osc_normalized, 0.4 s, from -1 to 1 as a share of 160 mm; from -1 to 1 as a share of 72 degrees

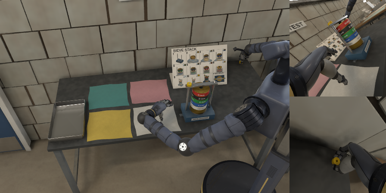R 509 -721 27, 0 0 -100, 51 -86 1, 21, tips 15 26 124, 24 61 126, 6 63 125, -10 41 58, -22 41 53. L 553 205 118, 2 -57 -82, -3 82 -57, 96, tips 15 12 123, 21 -106 124, 4 -106 125, -13 -107 122, -28 -104 102. Base. Camera -143 1088 1324, 51 -51 -69, -73 -69 -3

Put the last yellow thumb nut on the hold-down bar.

[-0.101, 0.119, 0.193, 0.005, 0.000, 0.105, 0.87, 0.000, 0.000, 0.000, 0.000, 0.000, 0.000, 0.000, 0.000, 0.000, 0.000, 0.000, 0.000, -0.002, 0.005, -0.011, 0.000, 0.000, 0.000, 0.000, 0.000, 0.000, -1.00, 0.000, 0.000, 0.000, 0.000, 0.000, 0.000, 0.000, 0.000, 0.000, 0.000, 0.000, 0.000, 0.000, 0.000, 0.000, 0.000, 0.000, 0.000]
